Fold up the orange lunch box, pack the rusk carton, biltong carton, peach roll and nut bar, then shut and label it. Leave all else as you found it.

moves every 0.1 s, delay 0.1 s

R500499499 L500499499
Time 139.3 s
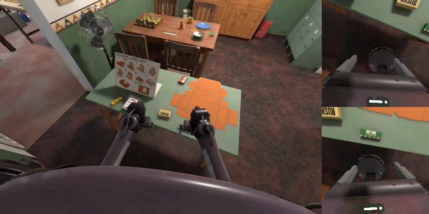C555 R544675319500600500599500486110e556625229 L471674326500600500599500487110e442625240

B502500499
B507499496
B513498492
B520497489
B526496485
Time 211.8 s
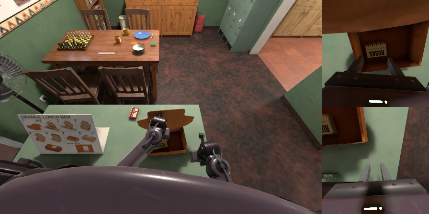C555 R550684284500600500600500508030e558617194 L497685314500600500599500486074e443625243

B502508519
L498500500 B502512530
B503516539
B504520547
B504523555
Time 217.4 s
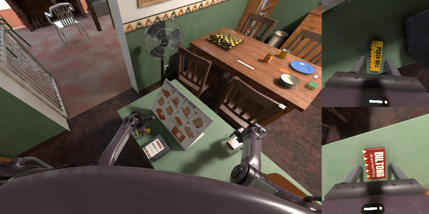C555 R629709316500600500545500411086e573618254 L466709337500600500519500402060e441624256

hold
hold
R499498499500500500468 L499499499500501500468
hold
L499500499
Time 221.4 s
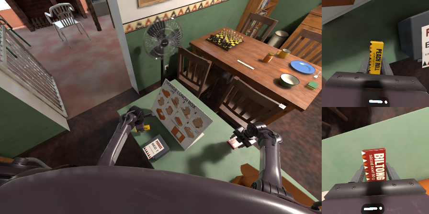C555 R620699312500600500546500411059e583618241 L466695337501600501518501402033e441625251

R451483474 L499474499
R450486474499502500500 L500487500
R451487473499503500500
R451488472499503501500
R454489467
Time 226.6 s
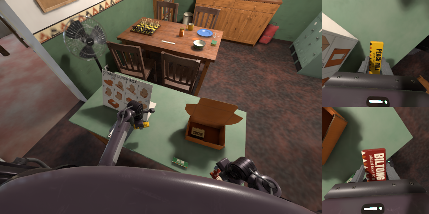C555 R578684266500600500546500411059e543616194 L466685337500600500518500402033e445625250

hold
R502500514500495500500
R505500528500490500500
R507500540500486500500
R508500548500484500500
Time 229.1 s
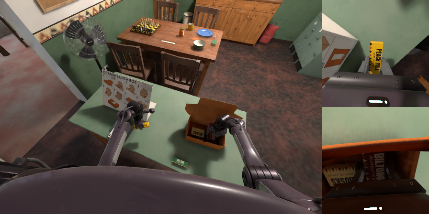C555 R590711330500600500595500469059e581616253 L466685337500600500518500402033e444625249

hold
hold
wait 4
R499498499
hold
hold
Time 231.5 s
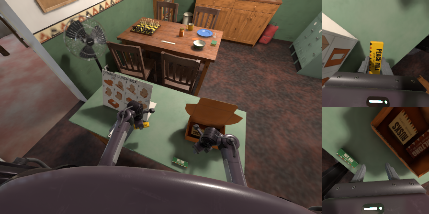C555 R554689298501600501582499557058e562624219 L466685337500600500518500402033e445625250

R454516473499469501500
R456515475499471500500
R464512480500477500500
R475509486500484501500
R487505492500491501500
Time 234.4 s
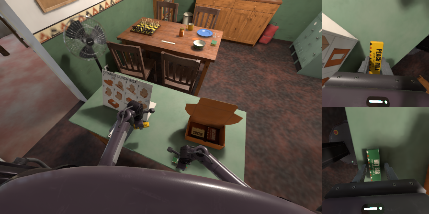C555 R531712285500600500539500592045e584619228 L466685337500600500518500402033e445625250

hold
hold
R500499499500500500492
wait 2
R499484499 L490498484
R501468497 L481498468
R511462487 L474498456
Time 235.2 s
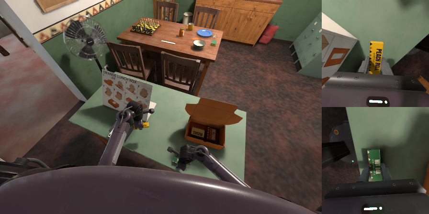C555 R530709285500600500539500592031e584619226 L464685334500600500518500402033e444625246

R522461476 L471497453
R529463471 L475497459
R530468470 L483499471
R525476476 L491500486
R519484484e484496473
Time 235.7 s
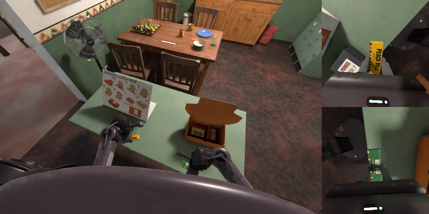C555 R542688274500600501539500592031e584617208 L451684314500600501518501402033e444623226

R510491491e486499483
Re494500494
hold
L500499498
hold
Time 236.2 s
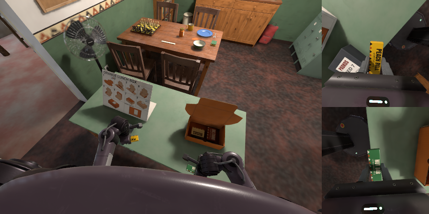C555 R547684269500600500539500592031e579616200 L451684313500600500518500402033e444623224

hold
hold
B502499496
B509495484
B518490468
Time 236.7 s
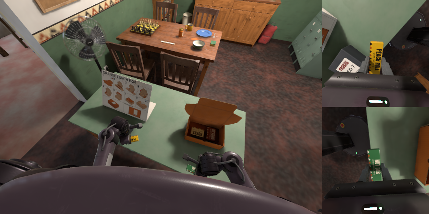C555 R547684270501600500539500592031e579616201 L451684313500600501518501402033e444623224

B526485454
B532480443
B536477436
B537477433
B536479435
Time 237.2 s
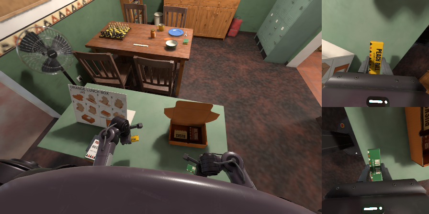C555 R547684269500600500539500592031e578616200 L451685313500600500518500402033e442623220

B531481443
B525485454
B517490469
B508495485
hold
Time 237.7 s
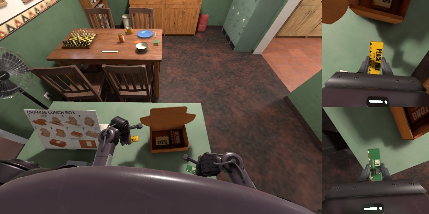C555 R546684268500600500539500592031e578615198 L450684312500600500518500402033e442623222

hold
hold
hold
hold
hold
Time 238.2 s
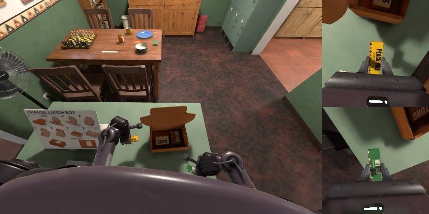C555 R547684270501600500539500592031e579616200 L451684313500600501518500402033e444623225

hold
hold
hold
L512500496500501500500
L527500495500502500500
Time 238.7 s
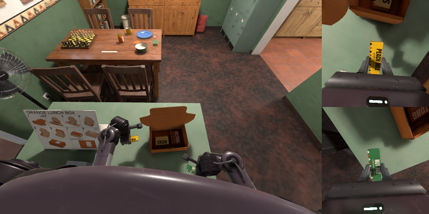C555 R547684269500600500539500592031e579616200 L451684313500600501518500402033e443623224

L540500496500503500500
L547501498500503500500
L550501501500503500500
L550500505500503499500
L549500509500503499500
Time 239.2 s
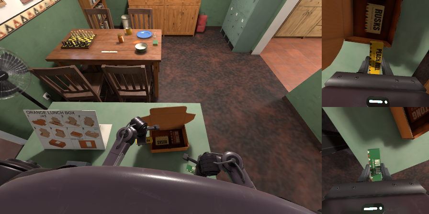C555 R547684269500600500539500592031e579616200 L475685312499600500513500401033e438624230

L548501512500503499500
L543505514500503499500
L534511513501503499500
L520521507
L507529502
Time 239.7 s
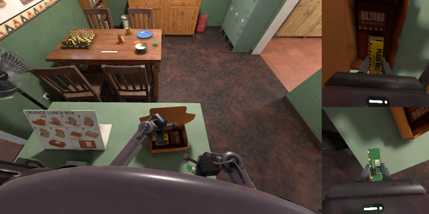C555 R547684269500600500539500592031e579616200 L498689319500600501507501400033e444625246

L500528500
L498523499500500500500
L499516499
L499511499
L500506499
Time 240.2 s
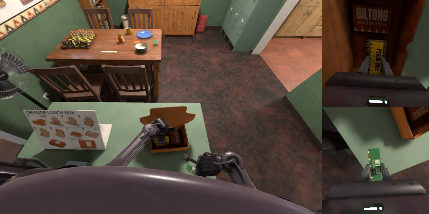C555 R547684269500600500539500592031e579615200 L499703319500600500507500400033e444625251

L500503499500500500513
L499501499
hold
hold
hold
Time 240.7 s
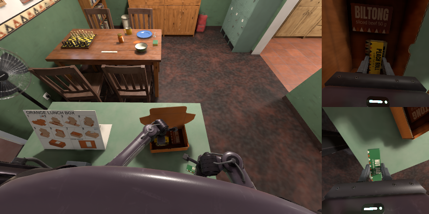C555 R547684269500600500539500592031e579615200 L499704319500600500507500400044e444625252

hold
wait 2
R494500512500507500500e469510502 L499483499
R488500526500515500500e447517507 L498466499
R483501537500522500500e450515516 L490459496
R481500545501526499500e468513526 L478460491500501500500
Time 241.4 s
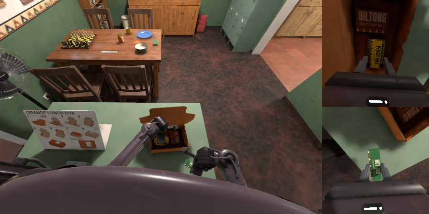C555 R543685277500600499552501585031e567619201 L498695319500600501507501400046e443625250

R480500548501527499500e482512535 L463473486
R481500548501527499500e491510540 L450488482500501500500
R481500548501528500500e495507543 L444497483
R481500548501528500500 L443500486
R481501548501528500500 L443500492
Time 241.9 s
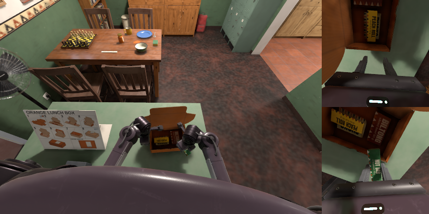C555 R533685304501600499588500547031e556625220 L474685312501600501506501400046e439624231

R481502547501527500500 L446500498
R485508539501523500500 L458499504500499501500
R489515529501517500500 L471498507
R495524515501509500500 L486497504
R499530504 L497498500
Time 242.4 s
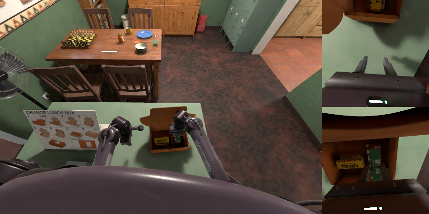C555 R525691324501600499600499508031e555624242 L451684313500600501506501400046e444623224

R501529499
R501524498
R501517499
R501512499 L500500500
R501507500
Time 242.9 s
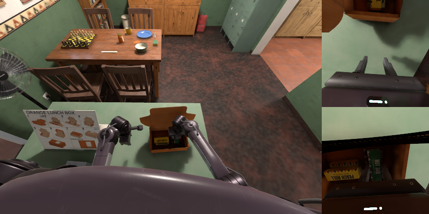C555 R525705325501600499600499507031e559623247 L451684313500600501506501400046e443623224

R500503499501500500513
hold
R500500498
hold
hold
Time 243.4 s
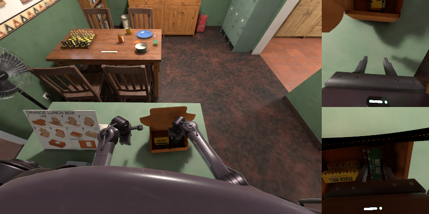C555 R525706325501600500600499507044e559623248 L451684313500600501506501400046e443623224

hold
hold
hold
L501499499
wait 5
Le504502509
hold
Le505502512
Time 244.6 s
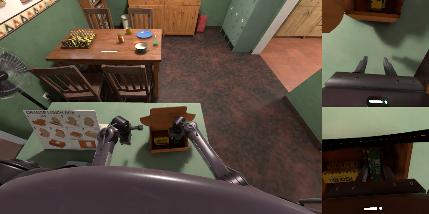C555 R525706325501600500600499507044e559623248 L451684313500600501506501400046e444623226

Le505502515
Le506503519
Le506504524
Le506504529
R500497500 L500497500501499499497e503503522
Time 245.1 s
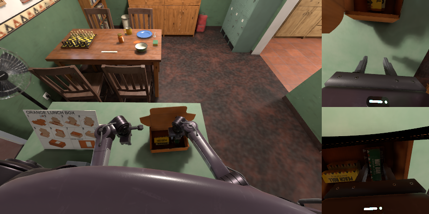C555 R525706325501600500600499507044e559623248 L451684313500600501506501400046e445624229

R500485500 L505488501509498496500e478498498
R500471498 L511476500517498493500e443491476
R501458497 L517465501520498488500e438484468
R503453498 L520460507520498484500e457482472
R507467499501497500500 L515468512512498486500e488495495
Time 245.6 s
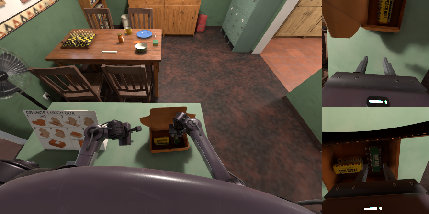C555 R526692325501600501600499507044e558624244 L457672315512596525512524404043e427621224

R511485500503493501500 L510479513502499489500e508508521
R512493501504491501500 L508484514497500491500e494507536
R511493500504491501500 L506486512496500492500e459493542
R509492498504492500500 L502487508495500493500e449485539
R508491497505492500500 L501487506495499492500e460483535
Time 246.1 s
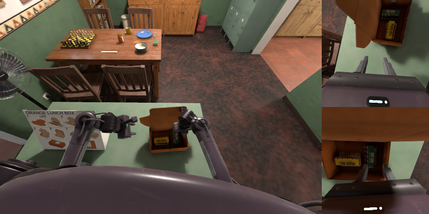C555 R530684324499600507598500521044e556624238 L461662321529592528518523404043e416619233

R513490497506488501500 L503485513494502491500e464479543
R524486497509482502500 L505484527491507489500e465470563
R532483498512477502500 L505486536488510489500e473464571
R536481500514473502500 L505496532490509492500e489473556
R535479501514472503500 L506505521495507495500e501486535
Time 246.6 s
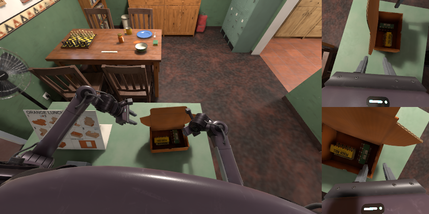C555 R543676324492597523586495551044e563625230 L463655335547588509511504401043e397606262

R529477503511471504500e511499511 L505504508
R522477506508471503500e536492527 L501500500500501499500
R515480508504475503500e564480530
R511485507501480503500e566472529
R510487507500482503500e553471527
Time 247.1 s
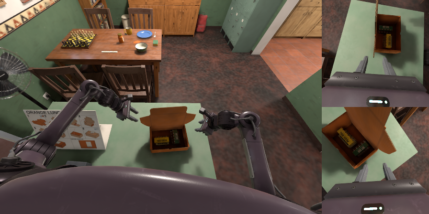C555 R555665327472591529549488586044e581621235 L464657339550586504507500400043e397602271

R509485511500479503500e545466533
R508480515501473503500e542457542
R507481519499474504500e532453550
R504487524495480505500e516454556
R501490527493485505500e501454559
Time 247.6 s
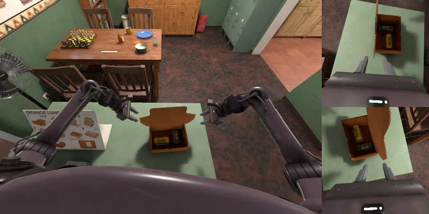C555 R558656335456589512508491599044e605600253 L464657338550586504507500400043e397602271

R498496523494489504500e489465551
R494505517495493503500e480480538
R493507508e484491524
R497502501500499500500
hold
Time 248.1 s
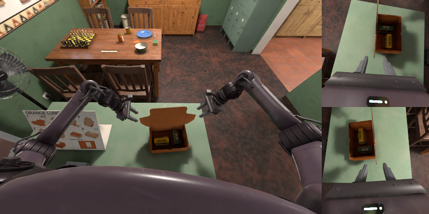C555 R557657345450587496493500600044e601585275 L464657338550586504507500400043e397602269

R500499498
R500500499500500500486 L501500499500500501487
R495508499 L505507500500500505500e504497511
R489518499e494499506 L511517500499500512500e507494521
R486523498e494498507 L513523500499500515500e512495527
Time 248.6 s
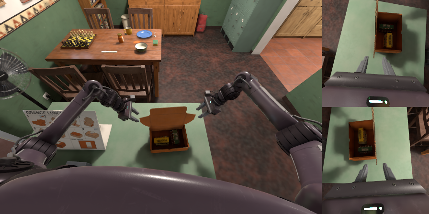C555 R555660345450587496493500600044e600585276 L466659338545589503507500400034e397602272

R488522498e493500506 L514523500499500515470e517497527
R492515497500500500469e493501505 L509515499500500511500e514498519
R496505497
hold
L500499498500499500500
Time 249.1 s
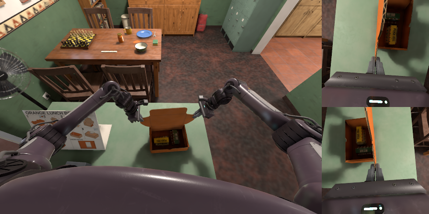C555 R550668344451587496493501600003e598585277 L470667338528596502506501400002e402599281

R500499497500504500500 L500499497500495500500e499498502
R500499495500510500500 L501499495500490500500e494495500
R499499491500517500500 L502499492500484500500e490492498
R499499488500522500500 L503499489500479500500e490494495
R497499486500525500500 L504500487500475500500e494500492
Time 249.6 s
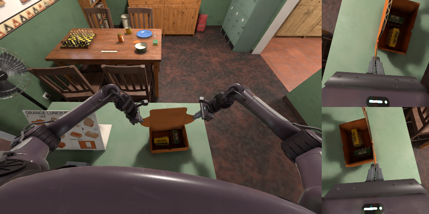C555 R550668342451587506512500599002e604588270 L470667336527596507526500403002e399597280

R496499486500528500500 L505500487500472500500
R494499487500530500500 L507499487500470500500
R492500488500531500500 L509500488500469500500
R491500488500531500500 L511500490500469500500
R490500489500531500500 L512500491499469499500
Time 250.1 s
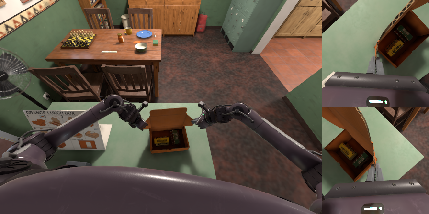C555 R548668336462587532564500577002e612593252 L474667330519596521573501432002e397600275

R488500491500531500500 L512500492499469499500
R487500492500530500500 L513500493500469500500
R487500493500529500500 L513500495500470500500e528514509
R488500495500527500500 L514499496500473499500e523500524
R488500497500524500500 L514499498499476499500e514479543
